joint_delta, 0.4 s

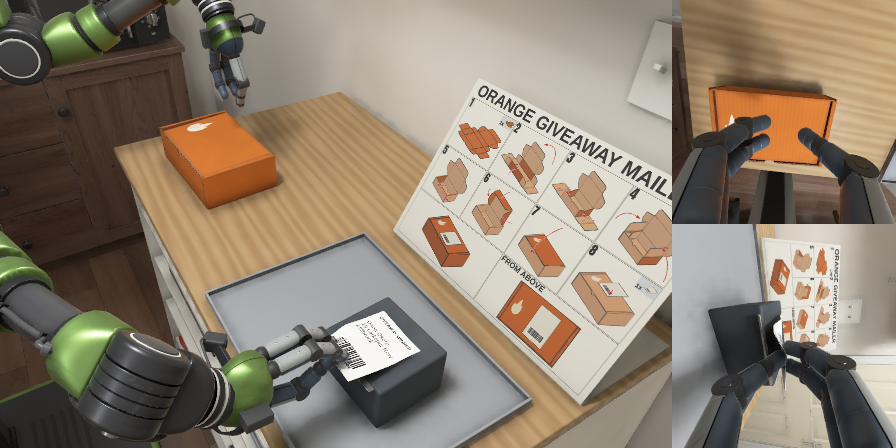R joints 66 1 93 38 -80 -72, 444 -563 106, 98 6 -18, 18 1 98, 0, tips 0 -5 145, 12 7 146, -12 5 147. L joints -14 22 95 38 -99 118, 579 25 173, 5 0 -100, 4 -100 0, 29, tips 0 24 145, 12 -22 147, -12 -22 147. Torso joints 725. Base. Camera 235 -916 624, 41 67 -62, 85 -52 1

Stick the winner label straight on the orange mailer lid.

R489494584493444556500t500510495i500492496m500490495 L500500500500500500501t500500500i500500500m500500500 B500500500
